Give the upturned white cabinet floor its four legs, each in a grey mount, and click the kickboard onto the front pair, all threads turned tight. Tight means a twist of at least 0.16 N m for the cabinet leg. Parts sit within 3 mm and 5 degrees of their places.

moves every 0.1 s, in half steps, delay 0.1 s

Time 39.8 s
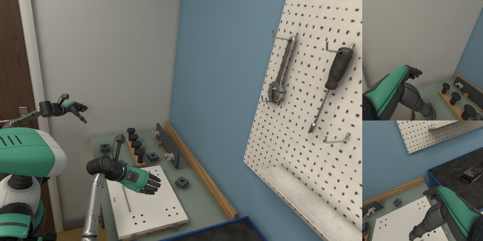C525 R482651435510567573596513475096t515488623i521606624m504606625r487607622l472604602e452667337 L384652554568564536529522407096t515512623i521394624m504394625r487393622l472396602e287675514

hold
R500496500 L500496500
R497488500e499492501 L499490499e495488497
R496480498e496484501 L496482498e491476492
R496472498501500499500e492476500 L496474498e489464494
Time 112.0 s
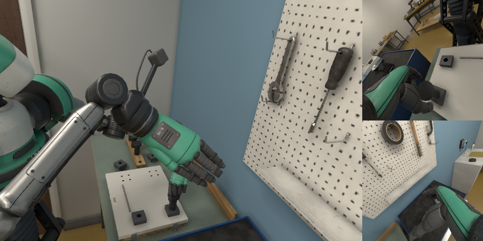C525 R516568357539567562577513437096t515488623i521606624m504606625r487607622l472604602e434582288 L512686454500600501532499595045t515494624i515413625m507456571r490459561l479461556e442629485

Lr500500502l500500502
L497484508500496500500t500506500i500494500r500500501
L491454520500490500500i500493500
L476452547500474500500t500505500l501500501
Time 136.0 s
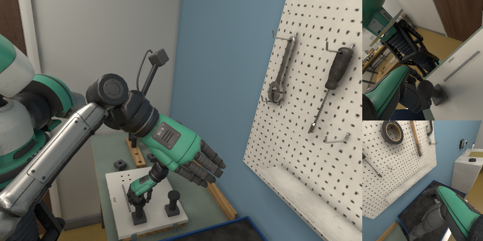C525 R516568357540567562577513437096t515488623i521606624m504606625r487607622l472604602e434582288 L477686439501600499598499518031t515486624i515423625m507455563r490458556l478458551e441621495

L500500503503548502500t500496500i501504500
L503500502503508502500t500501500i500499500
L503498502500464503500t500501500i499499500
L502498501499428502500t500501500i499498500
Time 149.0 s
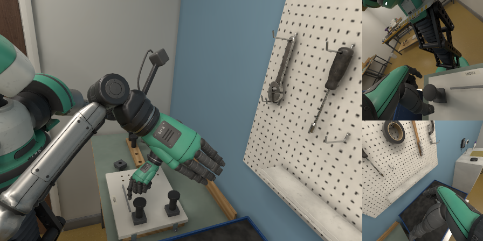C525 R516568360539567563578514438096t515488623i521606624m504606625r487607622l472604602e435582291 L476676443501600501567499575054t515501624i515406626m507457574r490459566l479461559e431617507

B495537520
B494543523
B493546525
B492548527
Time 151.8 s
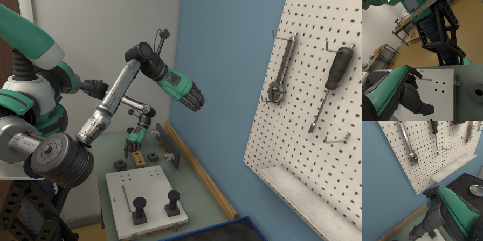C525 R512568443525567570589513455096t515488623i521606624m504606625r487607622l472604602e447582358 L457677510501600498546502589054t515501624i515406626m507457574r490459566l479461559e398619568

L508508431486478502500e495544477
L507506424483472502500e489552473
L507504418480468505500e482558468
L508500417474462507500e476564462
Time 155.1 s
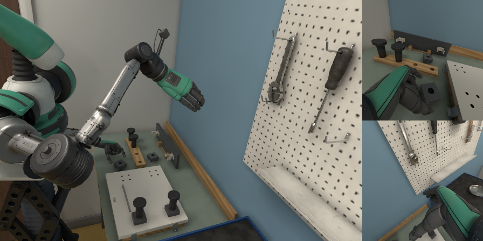C525 R512568443525567570589513455096t515488623i521606624m504606625r487607622l472604602e447582358 L431710539556569454436500423050t515498624i515408626m507457574r490459566l479461559e321645505

L510520491t500489500i500511500e505504517
Lt500490500i500511500e501502504
Lt500499500i500502500
Lt501492499i501508499m500500498r500500499l500499499
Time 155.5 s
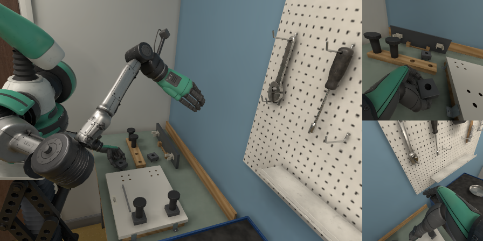C525 R512568443525567570589513455096t515488623i521606624m504606625r487607622l472604602e447582358 L434715537556569454436500423032t515486625i515420626m507457574r490459566l479461559e322646510

Lt501484497i501516497m500500497r500500497l501500497
Lt501481497i502519497m500500497l501500497
Lt501478496i502521496m500500497r500500497l501500497
Li502521496m500500497r500500497
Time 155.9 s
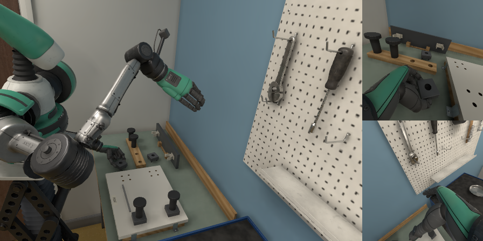C525 R512568443525567570589513455096t515488623i521606624m504606625r487607622l472604602e447582358 L434715537556569454436500423031t515485624i515422625m507456571r490460563l479461557e322646510

Lm500500497l500500498
Lm500500497r500499497l500500498
hold
Lm500500497r500499497l500499498
hold
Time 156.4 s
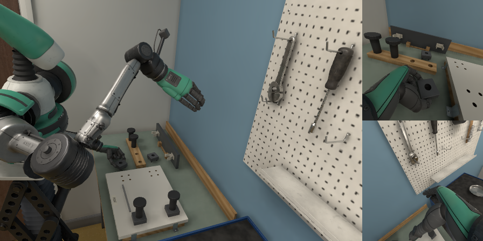C525 R512568443525567570589513455096t515488623i521606624m504606625r487607622l472604602e447582358 L434715537556569454436500423031t515485624i515422625m507456566r490459558l479460553e322646510

L500498503
Lm500499498r500499498l500499499
hold
hold
L508468500e494496500
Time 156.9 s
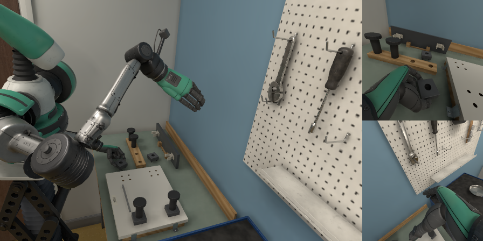C525 R512568443525567570589513455096t515488623i521606624m504606625r487607622l472604602e447582358 L434715537556569454436500423031t515485624i515422625m507456563r490458556l478459551e322646510

L523438501501504499500e494494511
L555440504500516500500e515506559
L587456507500528500500e549522599
L606468510500534500500e577528606
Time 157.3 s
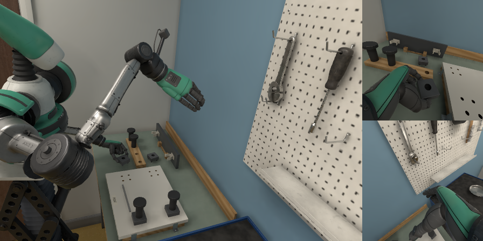C525 R512568443525567570589513456096t515488623i521606624m504606625r487607622l472604602e447582358 L440705537553569452432500426031t515485624i515422625m507455563r490458556l478459551e323646515

L609472510500536500500e591524598
L607472508500536500500
L605474505500534500500
L598484495500528500500
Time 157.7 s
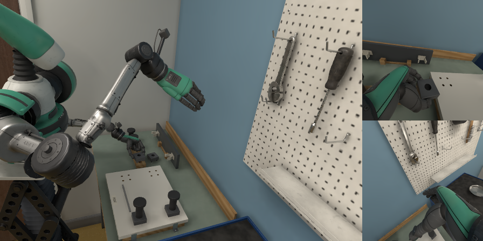C525 R512568443525567569589513455096t515488623i521606624m504606625r487607622l472604602e447582358 L462700539538569439415500447031t515485624i515422625m507455563r490458556l478459551e342651537

L584496483501522499500
L556512476501512499500
L528522472
L508518479
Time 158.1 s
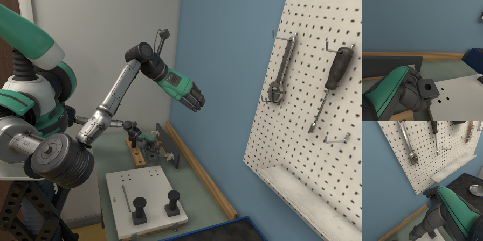C525 R512568443525567569589513455096t515488623i521606624m504606625r487607622l472604602e447582358 L480699536528570434408500461031t515485624i515422625m507455563r490458556l478459551e362653544

hold
hold
hold
hold
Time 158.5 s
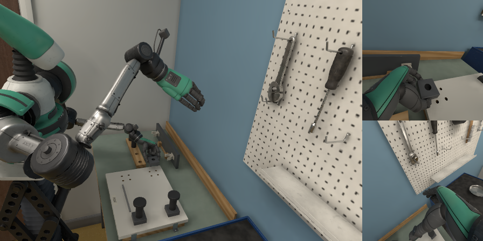C525 R512568443525567570589513455096t515488623i521606624m504606625r487607622l472604602e447582358 L481701534528570434408500461031t515485624i515422625m507455563r490458556l478459551e363654542

L510508475497500500500
L518514451
L518514449497498500500
L513512461497498500500
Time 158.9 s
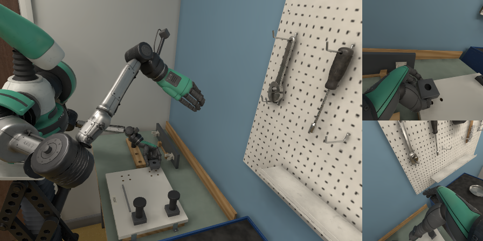C525 R512568443525567570589513455096t515488623i521606624m504606625r487607622l472604602e447582358 L483703527528569433408500461031t515485624i515422625m507455563r490458556l478459551e365655540

L507506478
hold
hold
hold
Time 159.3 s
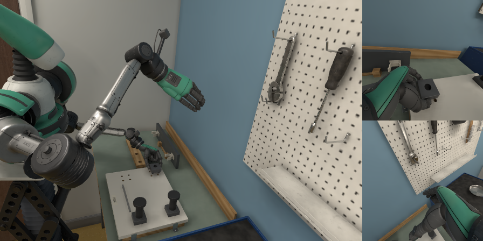C525 R512568443525567570589513455096t515488623i521606624m504606625r487607622l472604602e447582358 L484704523529568432408499460031t515485624i515422625m507455563r490458556l478459551e366657537

hold
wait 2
L499500496
L496502493
L496502490
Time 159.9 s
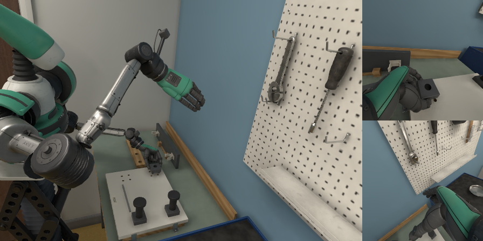C525 R512568443525567570589513455096t515488623i521606624m504606625r487607622l472604602e447582358 L484704523529568433408500460031t515485624i515422625m507455563r490458556l478459551e366657537

L495502488
L495504491
L496504496
L499506499
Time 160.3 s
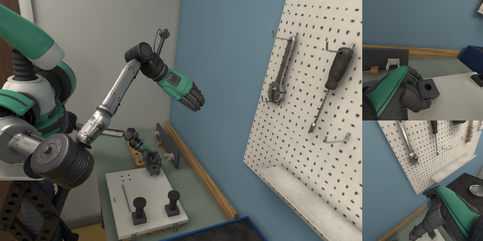C525 R512568443525567570589513455096t515488623i521606624m504606625r487607622l472604602e447582358 L483705521529568433408500460031t515485624i515422625m507455563r490458556l478459551e365657536

L500510500
L500510500
L500510500
L500510500
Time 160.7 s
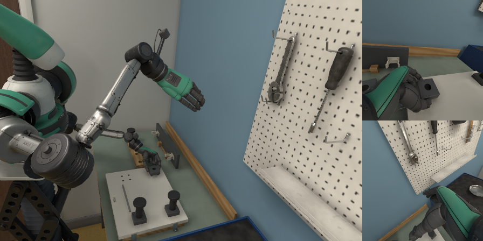C525 R512568443525567570589513455096t515488623i521606624m504606625r487607622l472604602e447582358 L483707521529568432408500460031t515485624i515422625m507455563r490458556l478459551e365657535

L500510500
L500508500
hold
hold
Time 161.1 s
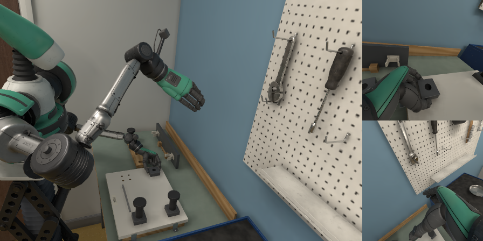C525 R512568443525567570589513455096t515488623i521606624m504606625r487607622l472604602e447582358 L483709521529568432408500460031t515485624i515422625m507455563r490458556l478459551e366658535

hold
L497500500t500485498i502515498r500499500
L496498498t500496500i501504500r500499500
L496498498t500501500i500499500r500501500
Lt500501500r500501500
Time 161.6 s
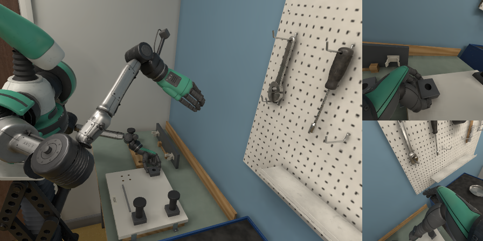C525 R512568443525567570589513455096t515488623i521606624m504606625r487607622l472604602e447582358 L483709521529568433408500460032t515485624i516420626m507455563r490457556l478459551e365658535

Lt500502500i499499500
Lt500503500i500499500
Lt500506500i500495500m500501502r500500502l500500501
Lt500507500i500493500m500501506r500500504
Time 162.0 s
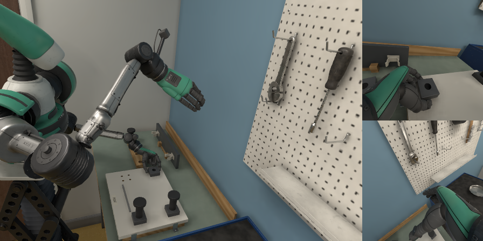C525 R512568443525567570589513455096t515488623i521606624m504606625r487607622l472604602e447582358 L483709520529568432408500460037t515488624i515417626m507455563r490458556l478459551e365658535

L500500500t500505500i500495500m500502507r500501503l501502505
Li500499500m500500506r500501506l501501503
L495482510t500505500i500496500m500500505
L487452525t500507500i500494500r500501504l500500502
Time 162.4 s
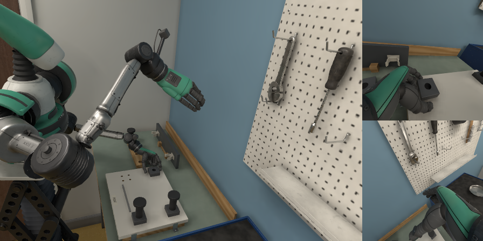C525 R512568443525567570589513455096t515488623i521606624m504606625r487607622l472604602e447582358 L483708520529568432408499461045t515494624i515412626m507457571r490459562l479460555e365658535

L475440547507492505500r500500502
L458448567519480509500m500499501r500500502e447488507
L448460580528468516500l500500502
L445466585530464518500
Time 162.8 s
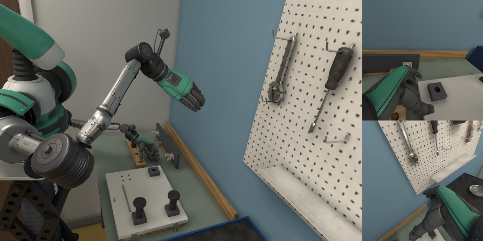C525 R512568443525567570589513456096t515488623i521606624m504606625r487607622l472604602e447582358 L476697533532575442413499451054t515500625i515406626m507456574r490460565l478460557e357655538

L447470588530464521500
L447474588528462525500l501500501
L447474588527462527500
L449474589526464528500
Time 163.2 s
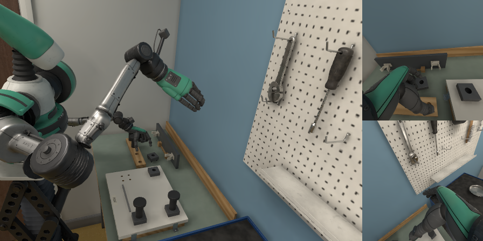C525 R512568443525567570589513456096t515488623i521606624m504606625r487607622l472604602e447582358 L464691553531590470430500429054t515500625i515406626m507456574r490460566l479460559e349655534

L449474589523464531500
L449474589521464532500
L453476588520464534500
L455480584515466535500
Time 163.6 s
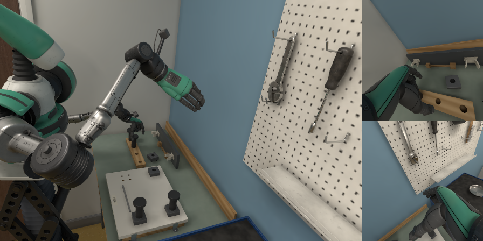C525 R512568443525567570589513455096t515488623i521606624m504606625r487607622l472604602e447582358 L453685573515599492452500412054t515501625i515406626m507456574r490460566l479460559e351655536

L464494568511474527500
L480520540505486514500
L491530517503494506500
hold
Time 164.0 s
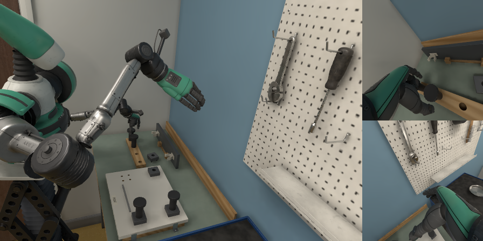C525 R512568443525567570589513455096t515488623i521606624m504606625r487607622l472604602e447582358 L446686586501600500467500406054t515501625i515406626m507456574r490460566l479460559e356654540

hold
hold
hold
hold
L501518501t500495500i500504500
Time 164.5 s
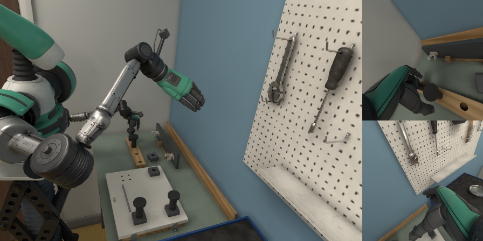C525 R512568443525567570589513455096t515488623i521606624m504606625r487607622l472604602e447582358 L446688586500600501467501406054t515501625i515406626m507456574r490460566l479460559e356654540

L503534500t500489500i500510500
L501534499t500489500i500511500
L500526500t500489500i500510500
L499516499t500490500i500511500
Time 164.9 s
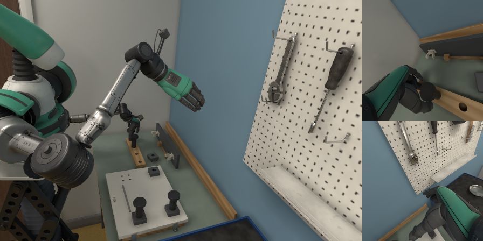C525 R512568443525567570589513455096t515488623i521606624m504606625r487607622l472604602e447582358 L446693586500600500467500406041t515491625i515415626m507456574r490460566l479460559e356655539

Lt500501500i500504500
Lt500496499i501505499r500500499
Lt501487498i502511498m500500497r500500497l500500498
Lt501479497i502517497
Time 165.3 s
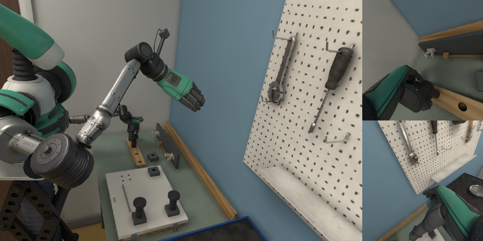C525 R512568443525567570589513455096t515488623i521606624m504606625r487607622l472604602e447582358 L446695585500600501467501406034t515488625i515422626m507456574r490460566l479460559e355655538

Lm500500497r500500497l500500497
Lt501478496i501520496m500500497r500500497
Lt502479496m500500497l501500498
Li502521496m500500497r500500497l501499498
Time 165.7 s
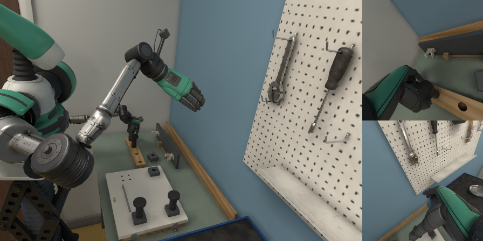C525 R512568443525567570589513455096t515488623i521606624m504606625r487607622l472604602e447582358 L446695585500600501467501406031t515485624i515422625m507456570r491460562l479460556e355655538

Lm500500497l500499498
L500496500m500500497r499500497l500500498
L500476500m500500497r499499497l500500498e499494511
L504456496
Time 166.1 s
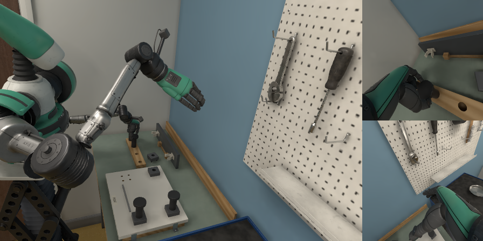C525 R512568443525567570589513455096t515488623i521606624m504606625r487607622l472604602e447582358 L446695585500600500467500406031t515485624i515422625m507456566r490460559l479460554e355655538

L515456475m500499498l500499498
L529466449500502500500
L542476427r500498499l500499499
L550480415
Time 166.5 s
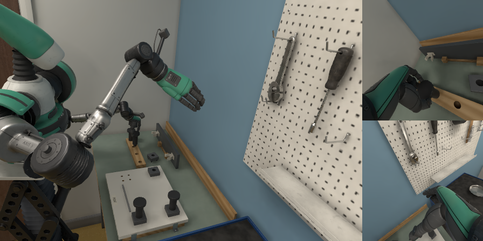C525 R512568443525567570589513455096t515488623i521606624m504606625r487607622l472604602e447582358 L449687580500600501467501406031t515485624i515422625m507455563r490459557l478459551e358655539

L553484409499502501500
L553484409e555510483
L553486409
L551484411500502500500
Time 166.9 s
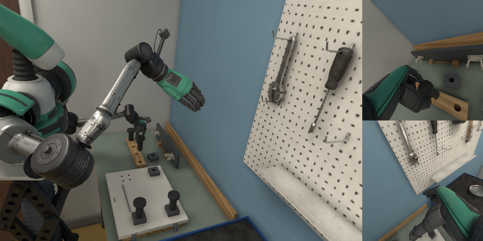C525 R512568443525567570589513455096t515488623i521606624m504606625r487607622l472604602e447582358 L460683561500600500466500406031t515485624i515422625m507455563r490457556l478458551e369658535

L553484409
L553484409
L553484409500502500500
L551486411499504501500
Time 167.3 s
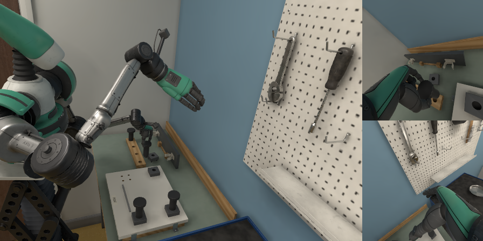C525 R512568443525567569589513455096t515488623i521606624m504606625r487607622l472604602e447582358 L472680541500600501465501406031t515485624i515422625m507455563r490457556l478458551e383659527

L550486415
L543488423499502499500
L531504445e531494477
L516518470
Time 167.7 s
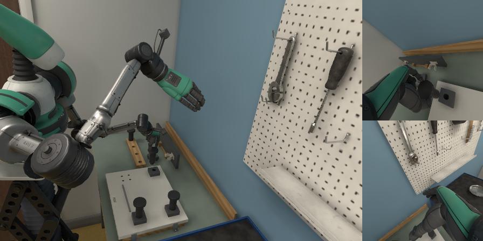C525 R512568443525567570589513455096t515488623i521606624m504606625r487607622l472604602e447582358 L482677523500600500464500407031t515485624i515422625m507455563r490457556l478458551e395658518

L506516489
hold
hold
hold
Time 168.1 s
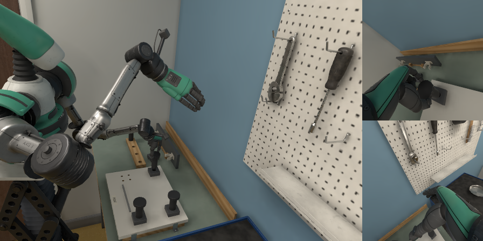C525 R512568443525567570589513455096t515488623i521606624m504606625r487607622l472604602e447582358 L485680519500600500464500407031t515485624i515422625m507455563r490457556l478458551e397658516

hold
hold
L499504501
L497508503501500499500
L497510503
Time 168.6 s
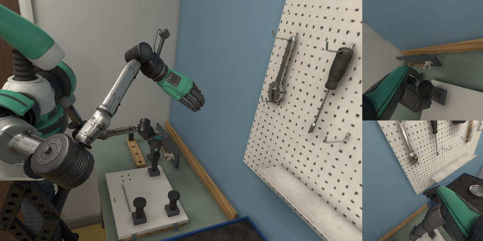C525 R512568443525567570589513455096t515488623i521606624m504606625r487607622l472604602e447582358 L485680519501600500463500407031t515485624i515422625m507455563r490457556l478458551e397658516

L497510500
L499510499
L500508500
L500508500
